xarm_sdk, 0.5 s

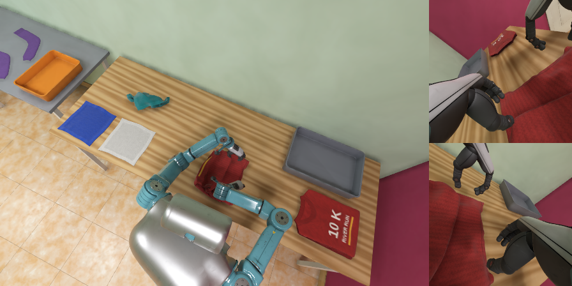R 409 15 109, 0 0 -100, 93 -38 0, 42, tips 16 18 124, 21 75 125, 4 75 126. L 563 137 107, 0 0 -100, -46 89 0, 41, tips 15 -19 124, 21 -75 125, 4 -75 125. Base. Camera 57 -37 1296, 37 24 -90, 68 -73 8
right.set_servo_cartesian([409.5, 14.5, 109.2, -179.9, 0.1, 67.8])
right.set_gripper_position(375)
right.move_thumb(15.6, 17.9, 124.2)
right.move_index(20.9, 75.3, 125.2)
right.move_middle(3.9, 75.1, 125.6)
left.set_servo_cartesian([563.4, 136.6, 106.6, 180.0, -0.1, -152.9])
left.set_gripper_position(367)
left.move_thumb(15.3, -18.7, 124.0)
left.move_index(21.3, -75.4, 125.4)
left.move_middle(4.2, -74.9, 124.7)
base.move(0.0, 0.0, 0.0)

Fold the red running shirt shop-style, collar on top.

right.set_servo_cartesian([408.3, 5.0, 115.9, -180.0, 0.1, 83.3])
right.set_gripper_position(376)
right.move_thumb(15.3, 17.2, 124.1)
right.move_index(20.8, 75.4, 124.9)
right.move_middle(4.0, 74.9, 125.4)
left.set_servo_cartesian([571.6, 118.2, 109.7, 180.0, -0.2, -153.6])
left.set_gripper_position(370)
left.move_thumb(15.2, -18.8, 124.0)
left.move_index(21.2, -75.8, 125.0)
left.move_middle(4.2, -74.8, 124.7)
base.move(-0.1, 0.2, 0.0)
